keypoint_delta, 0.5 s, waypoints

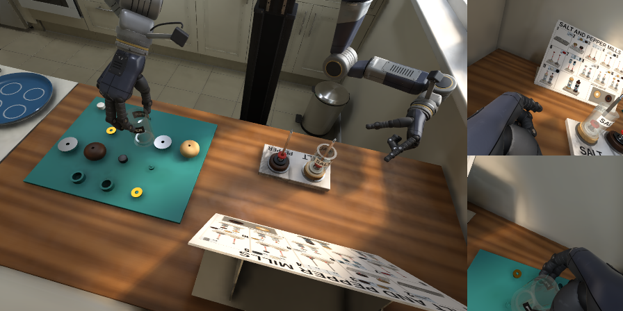R -187 409 381, 4 100 -3, -49 -1 -87, 45, tips 15 17 124, 24 76 125, 7 77 125, -10 42 56, -22 42 51. L 457 512 429, -86 50 -10, -11 0 99, 72, tips 15 12 123, 15 -106 124, 6 -44 74, -10 -40 66, -22 -39 59. Base. Camera 1463, 6 82 57, 100 -7 0

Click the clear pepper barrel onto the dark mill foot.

R686451524493500488507501514t501521496i499491498m500489497r500500500l500500500 L501500500500500495499500504t500500500i500500500m500500500r500500500l500500501 B500500500
